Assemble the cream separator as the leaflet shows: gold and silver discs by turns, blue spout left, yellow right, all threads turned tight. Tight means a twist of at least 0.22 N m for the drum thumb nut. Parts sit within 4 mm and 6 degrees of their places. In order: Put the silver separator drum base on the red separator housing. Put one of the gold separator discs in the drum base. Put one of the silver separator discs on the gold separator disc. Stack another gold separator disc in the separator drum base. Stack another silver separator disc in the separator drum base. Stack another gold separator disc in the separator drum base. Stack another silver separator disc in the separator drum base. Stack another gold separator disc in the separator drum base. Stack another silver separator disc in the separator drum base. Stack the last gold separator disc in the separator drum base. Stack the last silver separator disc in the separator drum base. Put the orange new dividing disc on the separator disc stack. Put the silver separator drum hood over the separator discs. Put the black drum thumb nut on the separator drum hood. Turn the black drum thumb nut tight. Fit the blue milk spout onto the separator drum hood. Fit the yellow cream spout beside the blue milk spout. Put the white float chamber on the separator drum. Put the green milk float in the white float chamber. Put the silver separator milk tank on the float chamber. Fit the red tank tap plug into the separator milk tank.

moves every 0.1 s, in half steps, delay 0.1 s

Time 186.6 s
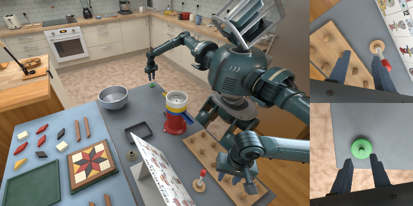C540 R487678545500600500428500430030e555597563 L564647314500600500404500527038e639596311

hold
R500500500
R500508500
R500518500
R500530500
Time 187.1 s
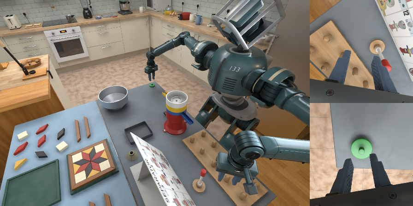C540 R487679545500600500428500430030e555597563 L564647314500600500404500527038e639596311

R499540498
R499540498
R500534500
R500524500
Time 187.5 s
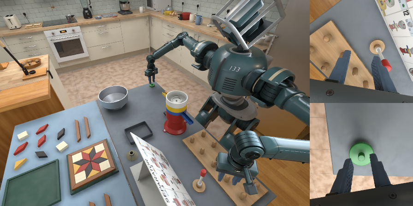C540 R487687545500600500428500430030e552598562 L564647314500600500404500527038e639596311

R500514500501500502477
R500508500
R500504500500500500500
hold
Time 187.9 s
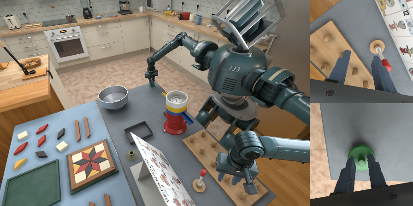C540 R487691545500600500428500430018e550598562 L564647314500600500404500527038e639596311

hold
hold
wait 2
R501488497
R503474492e513506505
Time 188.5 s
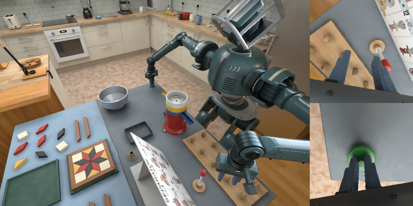C540 R487691545500600500428500430011e550598562 L564647314500600500404500527038e639596311

R508452479
R514436463
R521434444
R524440427
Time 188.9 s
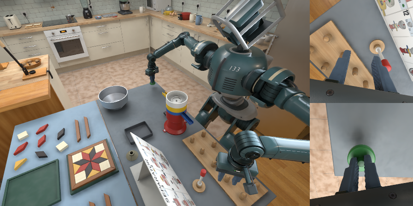C540 R489679539500600500428500430011e555598563 L564647314500600500404500527038e639596311

R528446417
R529450414
R531454413e488510499
R530454412
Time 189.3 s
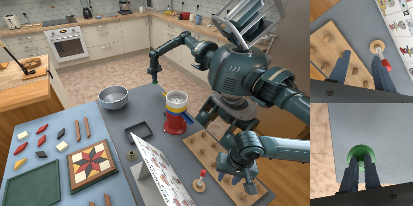C540 R495668521500600500428500430011e556596563 L564647314500600500404500527038e639596311

R528454412
R528454412
R530452412
R531452413
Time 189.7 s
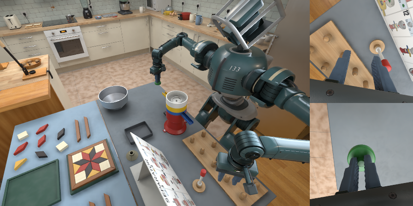C540 R501657502500600500428500430011e549598561 L564647314500600500404500527038e639596311

R529454414
R528454412
R530452412
R530452412
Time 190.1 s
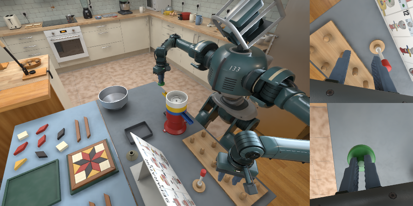C540 R508647483500600500428500430011e534599555 L564647314500600500404500527038e639596311

R528454412
R528454412e417480419
R530454412
R530454412
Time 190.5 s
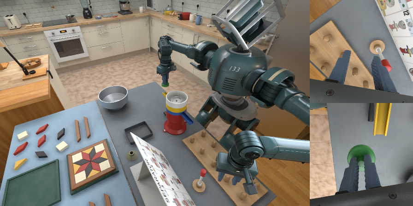C540 R514637464500600501429500430011e515597540 L564648314500600500404500527038e639596311

R531458409
R530464407
R532474406
R533484404
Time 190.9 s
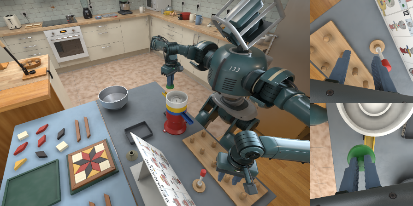C540 R521628444500600501428501430011e501590517 L564647314500600500404500527038e639596311

R531492409e480472399
R527496420e490478410
R520498443
R513500466
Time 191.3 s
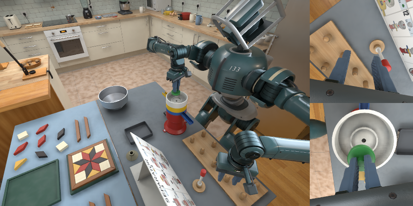C540 R528626426500600501428501430011e496584494 L564647314500600500404500527038e639596311

R504500485
R500500496
hold
R500500500498500501500
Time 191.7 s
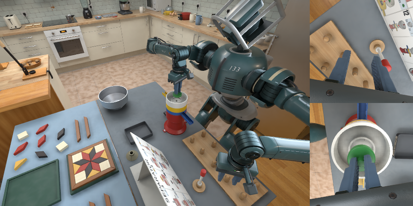C540 R528626422500600500428500430011e496584489 L564647314500600500404500527038e639596311

hold
hold
R498512501
R498526501
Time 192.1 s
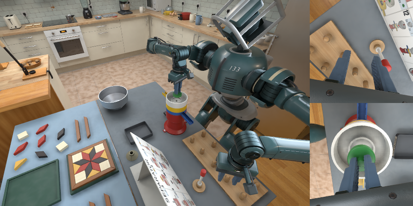C540 R528626422500600500428499430011e496584489 L564647314500600500404500527038e639596311

R498538501
R500540500
R500532500
R500522500500500500513
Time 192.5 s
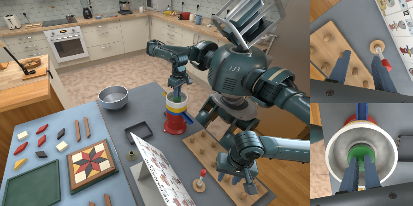C540 R528634422500600500428500430011e495588489 L564647314500600500404500527038e639596311

R500510500
hold
hold
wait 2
R500486500
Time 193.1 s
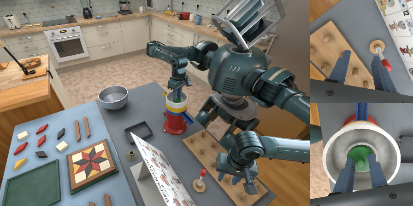C540 R528636422500600500428500430024e495590490 L564647314500600500404500527038e639596311

R496472502
R489458509
R476452520
R456468538
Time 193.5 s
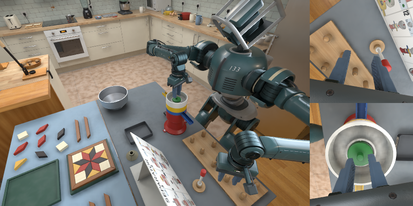C540 R527631423500600500428500430024e495587491 L564647314500600500404500527038e639596311

R436492553498500501497e510506579
R422512564
R419520568499500503500
R419528568
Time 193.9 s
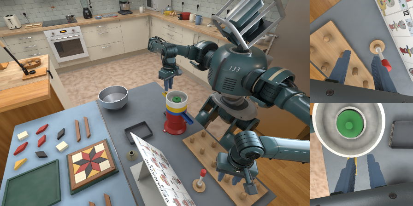C540 R514627434500600498428499430021e497588506 L564647314500600500404500527038e639596311

R419532568499500503500
R419534568499500503500
R420536565499500503500
R422536564499500503500
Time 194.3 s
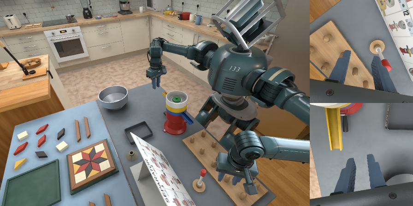C540 R497634448498600497428497430021e503595523 L564647314500600500404500527038e639596311

R421534567499500503500e531510548
R421534567499500503500e527508540
R420534565499500503500e523508531
R420536565499500503500
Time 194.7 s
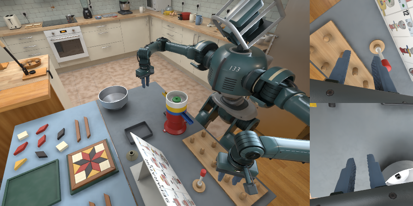C540 R479642463497600496429495430021e510598534 L564647314500600500404500527038e639596311

R420534565499500503500
R420534565499500503500
R420534565497500503500
R421534567
